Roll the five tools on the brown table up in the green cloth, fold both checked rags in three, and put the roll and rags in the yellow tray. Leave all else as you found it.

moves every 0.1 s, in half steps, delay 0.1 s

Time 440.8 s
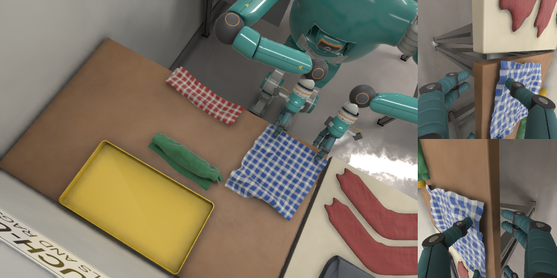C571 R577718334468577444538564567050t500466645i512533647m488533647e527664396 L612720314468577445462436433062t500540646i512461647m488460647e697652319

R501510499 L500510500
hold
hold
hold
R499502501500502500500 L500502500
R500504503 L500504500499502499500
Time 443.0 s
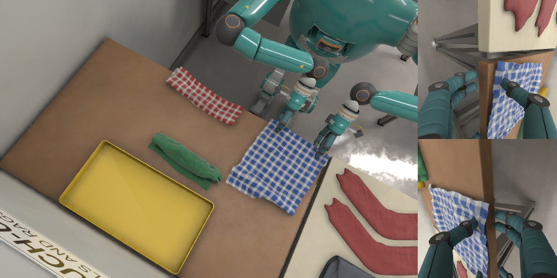C571 R578718336468576444539564566022t500479643i512518645m488518645e528665395 L613720316468577445461436434038t500530646i512475646m488475646e697652319

R501498501t500511497i500492498m500493498 L501496504t500494500i500504500m500505500
R503498503t500501501i500498501m500498501 L501496504t500494499i500504500
R503498503t500502501i500498501m500498501 L501498504t500494499i500504500m500505500
R503498503t500501502m500499502 L503498503t500494500i500504500
R501498501t500503501i500497501m500496501 L503496503t500495500i500504500m500505500
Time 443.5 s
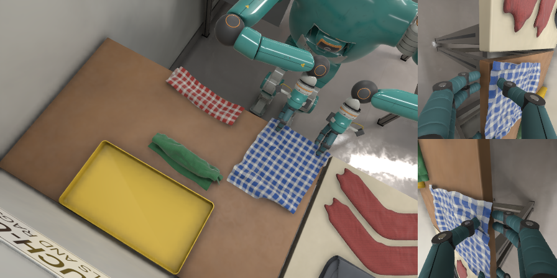C571 R579718337468577444539564566019t500480645i512516646m488517646e528665395 L614719317468577445461436434026t500524645i512480646m488481646e697652319

R501498504t500504500i500497500m500497500 L503496503t500495500i500504500
R501498504t500505500i500496500m500496500 L503498503t500494500i500504500m500505500
R500498503t500506500 L503498503t500494500i500504500
R501498501t500506500i500495500m500495500 L501498504t500494500i500504500m500505500
R503500503t500506500i500495500m500495500 L501498504t500493499i500504500m500505500
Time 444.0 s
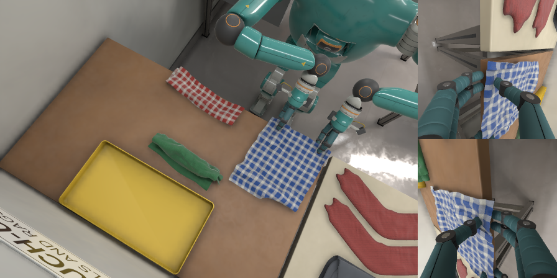C571 R579717338468577444539564566011t500484646i512512647m488512647e528665395 L615718318468577445461436434014t500518646i512486646m488487647e698651319

Rt500507499i500495500m500494500 L503500503t500493499i500504500m500505500
Rt500502499i500495500m500494500 L501502501t500493499i500505500m500505500
Ri500495500m500494500 Lt500499499i500505500m500505500
Ri500495500m500494500 L500506500i500505500m500505500
R500502500i500495500 Li500505500m500505500
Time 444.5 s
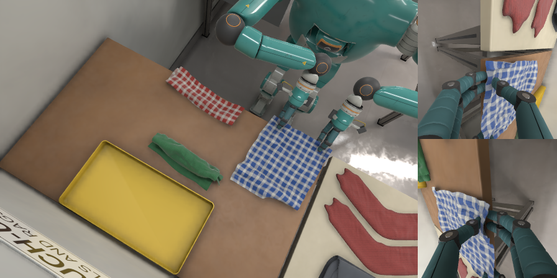C571 R580717338468576444539564566001t500487646i512506647m488505647e528664395 L615717319468577444461436434003t500513646i512492647m488494647e698651319

Rt500510496i500494497m500494497 L500502500i500505500m500505500
Rt500521490i500488493m500487492 L500502500t500499500i500505500
Rt500529484i500482489m500481488 Lt500493498i500504498m500505498
Rt500524488i500486492m500484491 L500504497i500504498
Rt500519490i500489494m500487493 L500504497m500505498
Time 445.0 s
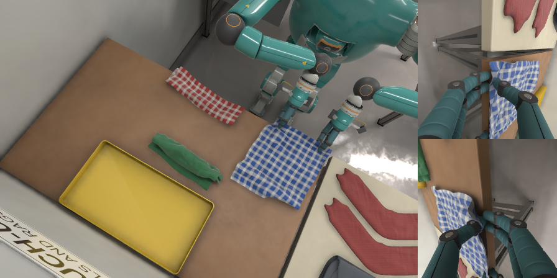C571 R580717338468577444539564566000t500490645i512500645m488501646e528664395 L615718319468577445461436434000t500515646i512497647m488498647e698651319

Rt500515493i500493496m500490495 Lm500505497
Rt500511496i500496498m500493497 Lt500493498
Rt500506498i500499500m500497499
Lm500505498
R499502499
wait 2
R500500500 L501502501
R499498501 L503500503
Rm500496498
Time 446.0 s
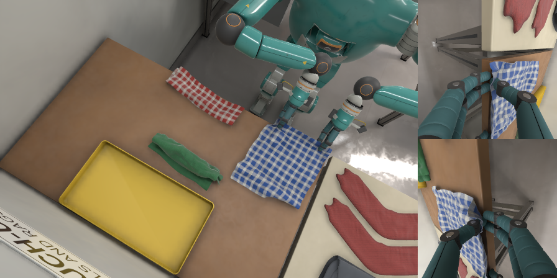C571 R580716338468577444539564566000t500490645i512501645m488501647e528664395 L615717319468577444461436434000t500513646i512498646m488500646e698651319

R500500500t500507497i500497499m500495498 Lt500493497i500504498m500504498
Rt500508496m500494497 Lt500492497i500505498m500505498
Rt500509496i500496498
Rt500510496m500493497 Lt500491496i500505497m500506497
Rt500511495i500495497m500493496 Lt500490496i500506497m500507497
Ri500494497m500492496 Lt500489495
Rt500512494 Li500507497m500508496
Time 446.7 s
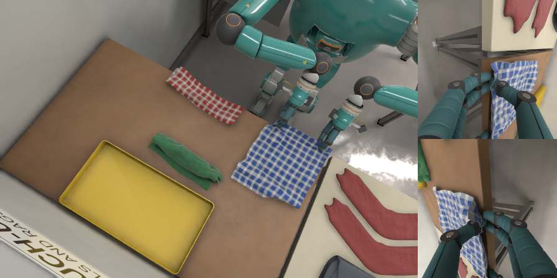C571 R580716339468577444539564566000t500490645i512501645m488501647e528664395 L615717320468577445461436434000t500512645i512499645m488500646e698651319

Rt500513494i500493497m500491495 Lt500488495
Rt500514494i500492497m500490495 Lt500487494i500508496m500509495
Rt500514493i500491496m500489495 Lt500486494i500508496
Rt500515492m500489494 L501500501i500509496m500510495
R500498500t500516492i500490495m500488494 L500498500t500485493i500509495
R501494501t500517492 L499494499t500484492i500510495m500511494
R501490501t500518491i500489494m500487493 L499490499500498503500
R500490500m500486493 L499488499t500483492i500511495m500512494
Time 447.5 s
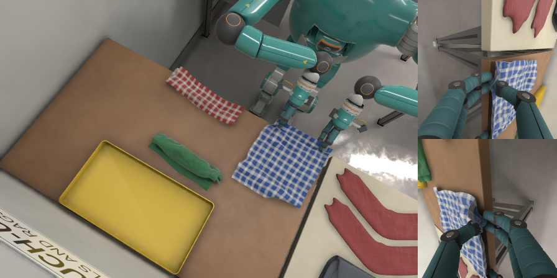C571 R580715339468577445539564566000t500491645i512501645m488501646e528664395 L615716320468577445461436434000t500511645i512500645m488501646e698651319

R500490500t500519490i500488494m500486492 L499488499t500482491i500511494m500513493
R501490499i500487493m500485492 L499488499i500512494
R500482497t500520489 L497482497t500481490i500513493m500514492
R497476494501500499500t500521488i500486492m500484491 L496476496501500499500t500480490m500515492
R494472491t500522488m500483491 L496472493t500480489i500514492
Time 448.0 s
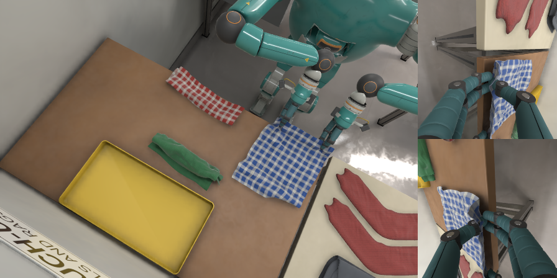C571 R580711338468577445539564566000t500491645i512501645m488501646e528662395 L615712319468577444462436433000t500510645i512500645m488501646e699649320

R494472491503500500500t500522487i500485492m500483490 L494472491501500499500t500479489m500516491
R496472493t500523487m500482490 L496472493503500497500t500478488i500515492
R496472493501498499500t500523486i500484491 L496474493i500515491m500517490
R496474493501500499500t500524486m500481489 L496472493503500500500t500477487i500516491
R496474493501500499500i500483491 L496474493t500476486m500518489e508480506
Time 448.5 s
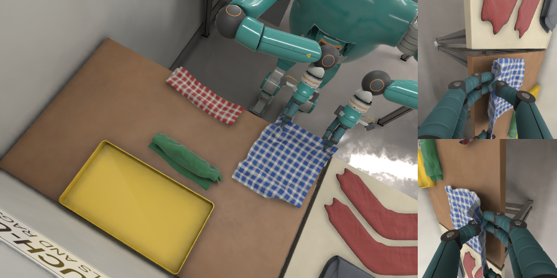C571 R579704336469578446539562568000t500491645i512500645m488501646e527657396 L613705317469578446461438432000t500510645i512500645m488501646e699645321

R499484496 L497484494
hold
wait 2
R500500500
hold
R496490496 L499490496501500499500
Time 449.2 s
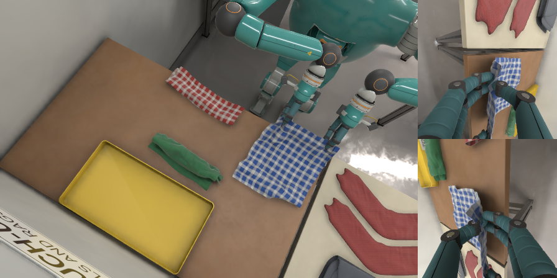C571 R578701335469579446539562568000t500491645i512500645m488501646e527655396 L613702316469578447461438432000t500510645i512500645m488501646e700643321

R492474489503500500500 L494474489
R490462481 L490460484501500499500
R490458481501500499500 L490458481
R489458483501500499500 L490458481501500499500
R487456481503500497500 L489458483503500497500
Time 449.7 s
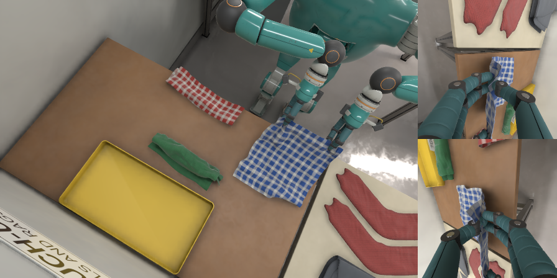C571 R576693332470580448540560569000t500491645i512500645m488501646e527652397 L611694313469580448460439431000t500510645i512500645m488501646e700640322

R487458481 L487458481
R487458481501500499500 L487456481501500499500
R490458481503500500500 L490458481501500499500e494482506
R490458481 L490458481501500499500e494480506
R490458481501500499500 L490458481501500499500
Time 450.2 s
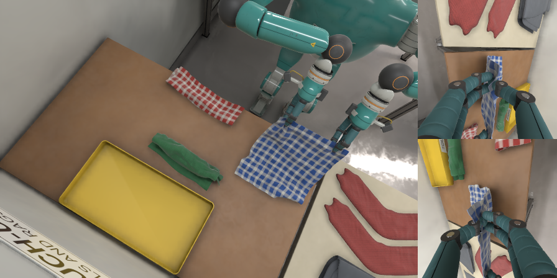C571 R573681327471581450541558571000t500491645i512500645m488501646e528646397 L608682307471581449459441430000t500510645i512500645m488501646e699636323

R487458481501500499500 L489458483501500499500
R489460483 L489458483501500499500
R490456484501500499500 L490456484
R492456486 L492456486501500499500
R492456486 L492454486
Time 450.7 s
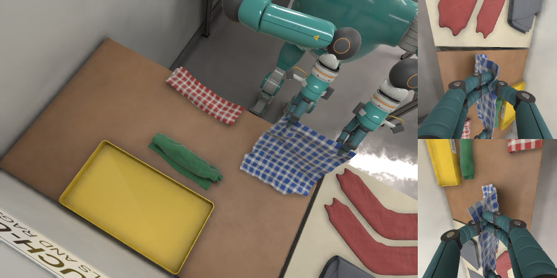C571 R570670322472583451541556571000t500491645i512500645m488501646e530641397 L605671303472582451458443429000t500510645i512500645m488501646e696632324

R492456486501500501500 L492456486
R493456484 L492456486
R493456484501500499500 L492456486503500500500e489480508
R492456486 L493456487
R490456487 L492456486
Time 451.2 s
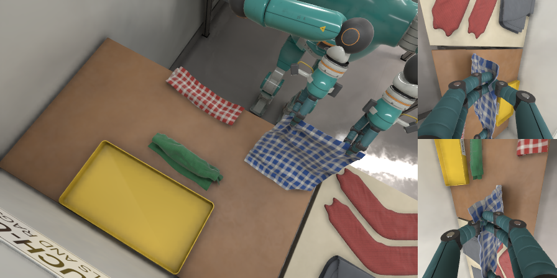C571 R568658318472583452542555572000t500491645i512500645m488501646e534635396 L603658299472583452458445428000t500510645i512500645m488501645e692628326

R492456486500500500500 L492456486
R492456486e520470500 L492456486
R492456486500500500500 L490456487501500499500
R492456486501500499500 L492454486
R493458484 L492456486
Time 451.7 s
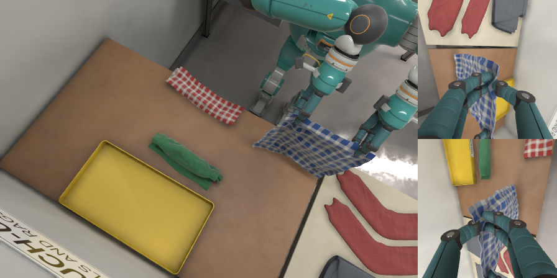C571 R566646314472584453542555572000t500491645i512500645m488501646e539629396 L601646295473584453458446428000t500510645i512500645m488501645e687624327

R494466489 L494466489
R497484494
L500496500
L500500500
hold
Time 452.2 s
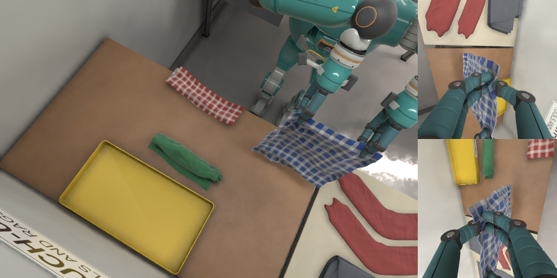C571 R565640312473584453542554573000t500491645i512500645m488501646e544626395 L600641293473584453458445428000t500510645i512500645m488501645e684621328

hold
hold
hold
hold
hold
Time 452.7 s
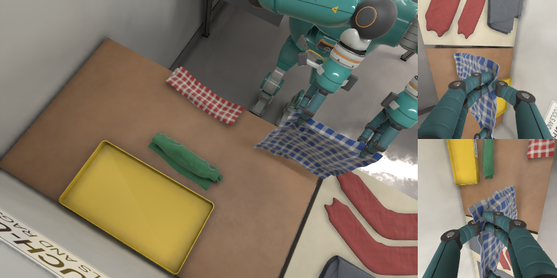C571 R565640312473584453542554573000t500491645i512500645m488501646e544626395 L600641293473584453458445428000t500510645i512500645m488501645e684621328

hold
hold
hold
hold
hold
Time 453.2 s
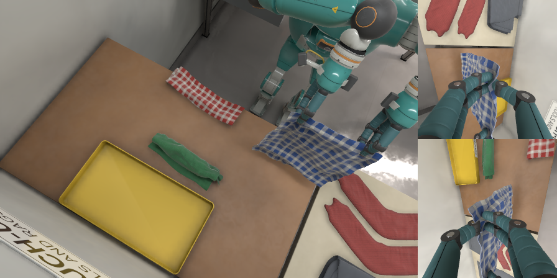C571 R565640312473584453542554573000t500491645i512500645m488501646e544626395 L600641293473584453458445428000t500510645i512500645m488501645e684621328

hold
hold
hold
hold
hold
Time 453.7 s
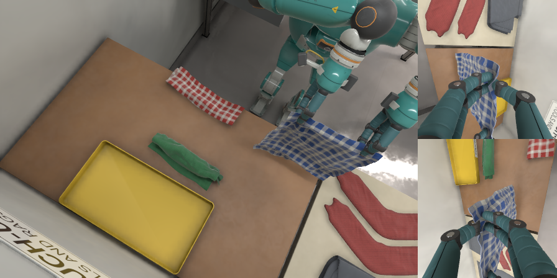C571 R565640312473584453542554573000t500491645i512500645m488501646e544626395 L600641293473584453458445428000t500510645i512500645m488501645e684621328

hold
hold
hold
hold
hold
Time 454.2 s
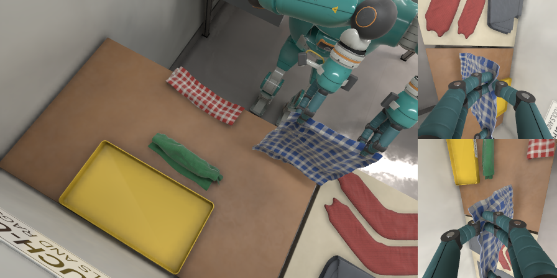C571 R565640312473584453542554573000t500491645i512500645m488501646e544626395 L600641293473584453458445428000t500510645i512500645m488501645e684621328

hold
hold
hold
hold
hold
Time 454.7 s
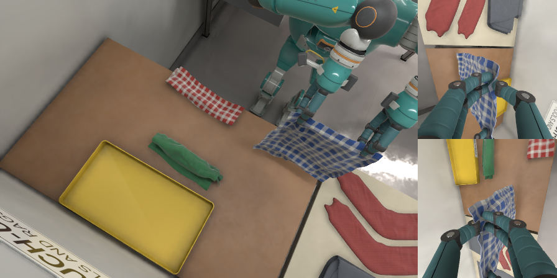C571 R565640312473584453542554573000t500491645i512500645m488501646e544626395 L600641293473584453458445428000t500510645i512500645m488501645e684621328

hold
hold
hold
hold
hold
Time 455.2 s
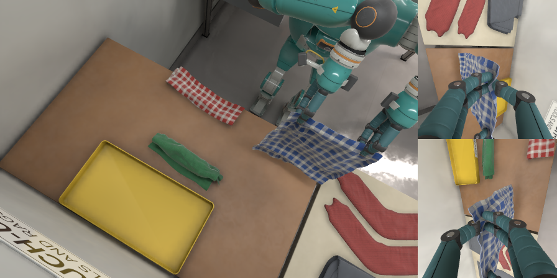C571 R565640312473584453542554573000t500491645i512500645m488501646e544626395 L600641293473584453458445428000t500510645i512500645m488501645e684621328

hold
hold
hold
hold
R487506487497500497500 L486500486499500496500
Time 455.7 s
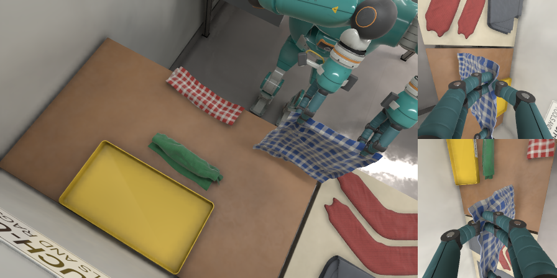C571 R565640312473584453542554573000t500491645i512500645m488501646e544626395 L600641293473584453458445428000t500510645i512500645m488501645e684621328

R476512473496500496500 L475500471494500494500
R468514467494500494500 L468502467493500493500
R469514466493500493500 L468502467493500493500
R471512467492500494500 L471500467493500496500
R471512467492500494500 L471500467493500496500
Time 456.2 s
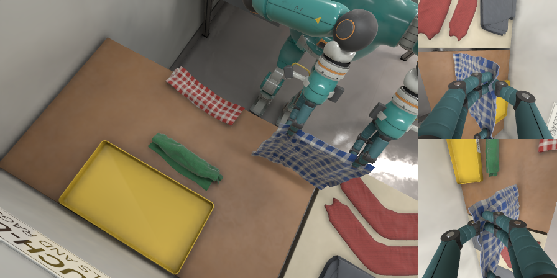C571 R558643305477583449545556570000t500491645i512500645m488501646e542629394 L593641286477583449455445430000t500510645i512501645m488501646e675621329

R471514467493500493500 L471500467492498494500
R472514469493500493500 L469502469492500494500
R471514467492502494500 L469500469492500494500i500516491
R473514470493502496500 L473502470494500494500
R486516489496500496500 L485506487496500496500
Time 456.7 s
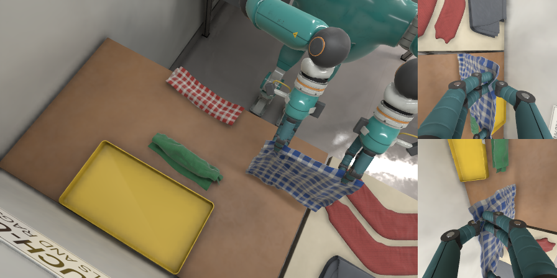C571 R551646296481580444549558566000t500491645i512500645m488501646e541633392 L585641277482581444452443434000t500510645i512501645m488501646e663622331

R500518506 L500514506
R505518514 L508518514
R508518514501500499500 L508518514501500499500
R507520516 L507518513
R504518516501500499500 L505518514
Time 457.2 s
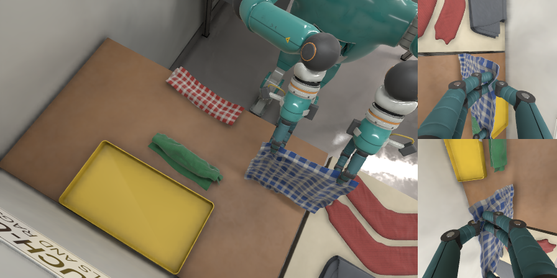C571 R551651297483581443549557566000t500491645i512500645m488501646e537637393 L585645278483581443450443434000t500510645i512501645m488501646e663623330

R510514519e484502510 L510516519501498499500
R515510521503500500500e489496511 L515514521503498500500
R515506524504500501500 L517512523504500501500e527496496
R515506524504498501500 L517512523504500501500
R515506524504498501500 L517510523504500501500
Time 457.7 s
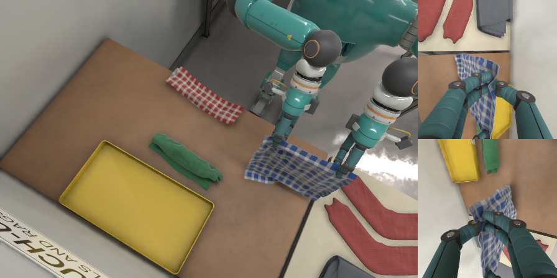C571 R554655303482582445549556567000t500491645i512500645m488501646e533637396 L588649284483582445451445433000t500510645i512501645m488501646e668623329

R515508524506500500500 L517512523504500501500
R517506523506500500500 L517512523504500501500
R517506523504500501500 L517512523504500501500
R515504521504500504500 L518510521506500503500
R515502521504500504500 L517508520504500504500
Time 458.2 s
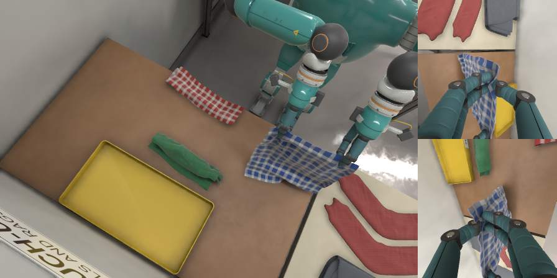C571 R558656309482583448548554569000t500491645i512500645m488501646e532637398 L593652290482583448452446431000t500510645i512501645m488501646e674624328

R517502520504500504500 L517508520504500504500
R515502519504500504500 L517510520504500504500
R515502519504500504500 L517510517
R517502520503500503500 L517510517503500503500
R517502520503500503500 L517510520506500503500
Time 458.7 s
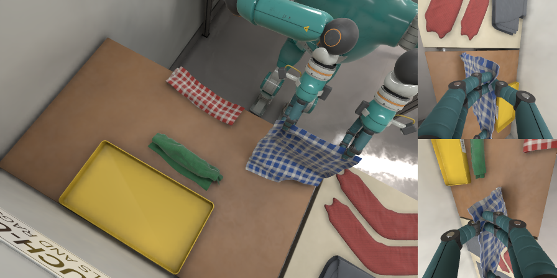C571 R563657315478584451546553571000t500491645i512500645m488501646e532636398 L597655295479584450454446429000t500510645i512501645m488501645e681625326

R517500520504500504500 L517510520506500503500
R517502520504500504500 L518510519504500504500
R514502517504500504500 L517508517504498504500
R508502511 L508506511
L501502504501500501500
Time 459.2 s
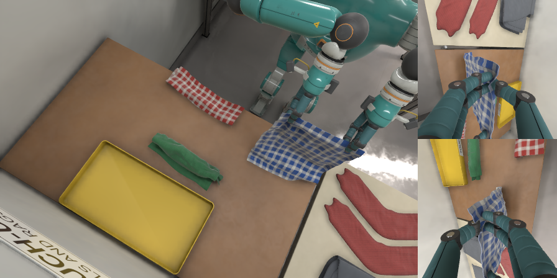C571 R567657320475585453544553573000t500491645i512500645m488501646e533635398 L602657301476585453457448427000t500510645i512501645m488501645e688626326

hold
hold
hold
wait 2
R499500501496500496500 L497494503496500496500
R499502504493500490500 L497486506493500490500
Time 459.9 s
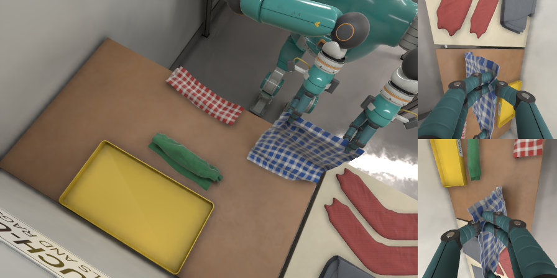C571 R567658320476585453544553573000t500491645i512500645m488501646e533635398 L602657301476585453456448427000t500510645i512501645m488501645e688626326

R496502507493500487500 L494484508493500487500
R497502508493500487500 L494486508493500487500
R498504507493500490500 L496486507492500489500
R498504507493500490500 L497484508492500489500
R497504506493500487500 L497484508493500490500
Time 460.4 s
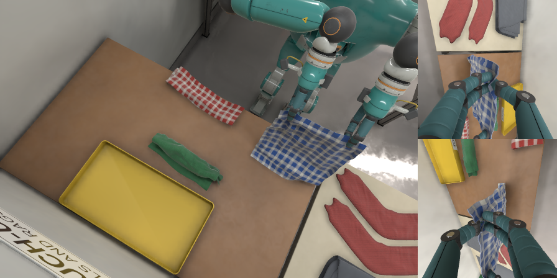C571 R566658322484584448549553569000t500491645i512500645m488501646e527638401 L601653303485584447450448431000t500510645i512501645m488501645e682623328

R497504506493500487500 L496486507493500490500
R499502504 L496492504496500493500
hold
hold
hold
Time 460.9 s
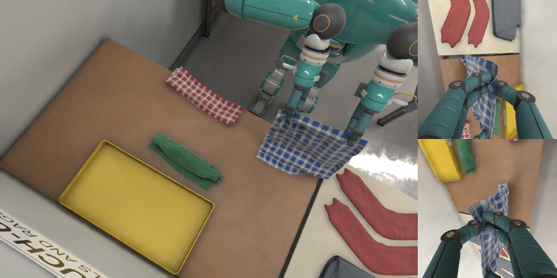C571 R566659323490583445553552567000t500491645i512500645m488501646e524641404 L600651304490582444447448433000t500510645i512501645m488501645e678620329

hold
hold
hold
hold
hold
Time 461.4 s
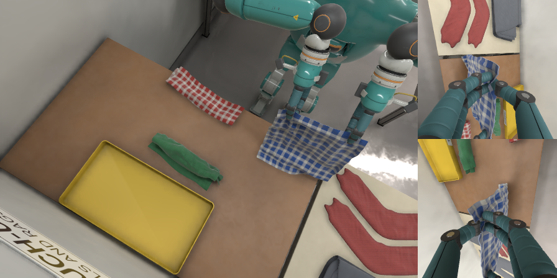C571 R566659323490583445553552567000t500491645i512500645m488501646e524641404 L600651304490582444447448433000t500510645i512501645m488501645e678620329

hold
hold
hold
hold
hold
